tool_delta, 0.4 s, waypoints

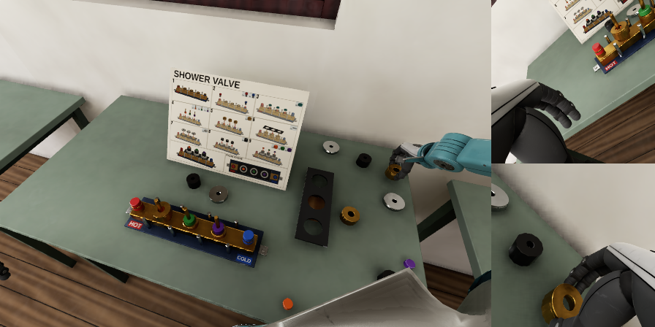R 473 576 457, 0 100 0, 28 0 96, 41, tips 15 19 124, 24 74 125, 6 75 125. L -466 467 86, 0 100 0, -13 0 -99, 56, tips 15 -11 124, 24 -82 126, 6 -83 125. Base. Head -19 50. Camera 621, 0 77 64, 100 0 0

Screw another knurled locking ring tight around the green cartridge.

R558464439500500481485t501518496i499490498m500490497 L500500500500500500501t502501500i500499500m500500500 B500500500
